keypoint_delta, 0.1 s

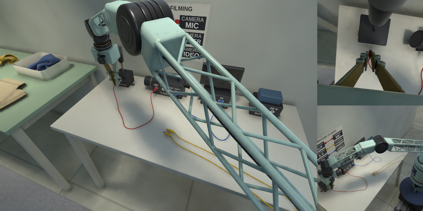R -282 562 883, 5 99 13, 93 0 -37, 11. Base. Camera 631, -2 66 75, 100 3 0

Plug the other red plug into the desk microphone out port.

R502500502509500497489500505 B500500500
